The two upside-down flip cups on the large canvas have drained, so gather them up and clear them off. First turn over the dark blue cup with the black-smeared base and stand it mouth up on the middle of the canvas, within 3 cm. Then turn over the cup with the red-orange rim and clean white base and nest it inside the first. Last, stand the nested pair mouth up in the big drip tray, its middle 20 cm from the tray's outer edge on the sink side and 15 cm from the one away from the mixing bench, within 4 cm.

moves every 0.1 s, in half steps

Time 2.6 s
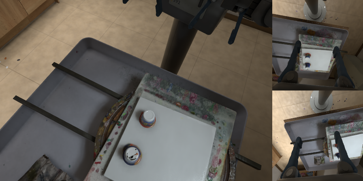C563 R509608390500600500588500453124e446562441 L567606358500600500589500454124e632570314

R500500500500500500472 L500500500500500500472
R498502492496506494500 L494504494496498500500
R497506482491516484500 L487510481490496502500
R490512460487524475500 L468520461484492503500
R485518437483528471500 L448532438480492503500
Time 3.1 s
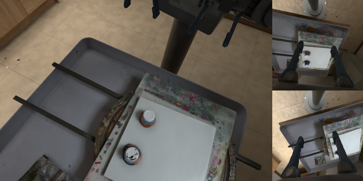C563 R509609387508600496584491447111e443566443 L565608355499600495590499456106e631569314

R479522417485530469500 L433542419478492505500
R476526407485530469500 L428546409480492505500
R474528403487528467500 L424546405480492505500
R474528403487528467500 L424544401480492505500
R472528405489526468500 L422544401478492505500
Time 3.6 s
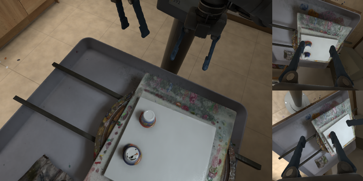C563 R503614367529594482565467432096e437581442 L549617336497598481592495462096e624570313

R472526405489526468500 L422544401478492507500e456520490
R472526405489526466500 L422544401478492507500
R472526403491526464500 L422544401478492507500
R472528405493526464500 L424544401478492507500
R472528405493524464500 L424544401478492509500
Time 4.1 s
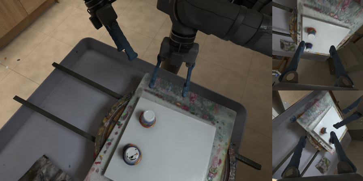C563 R497620346547582469539448424096e436596439 L531627314495594465595493469096e614574312

R470526405494524462500 L424546401480492509500e450536492
R470526405496522462500 L426548403480492509500e450542494
R470524405498522462500 L428552401480492509500e448544494
R472526405498520462500 L430554401478494509500e450544498
R472524407498520460500 L432556403478494509500e450536500
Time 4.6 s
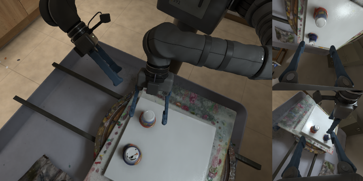C563 R489627323564563457507439421096e439610431 L514639290493586450597495477096e602582311

R472526409500518460500 L438560407478494509500e452530504
R473522417500518458500 L447560418480494509500e458520506
R477516427500516458500 L461558432480494511500e466518505
R482512445502516458500 L474548451480494511500e476512505
R489506464502514458500 L485536467480494511500e486508503
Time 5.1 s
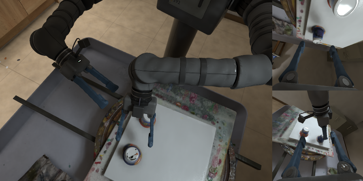C563 R484631307575541448477442421096e446621422 L504652275490577437598498483096e593587312

R495504480501510468500 L495520482484496507500e492502502
R496500490501506482500
L500502498
L500500500500500502500
hold
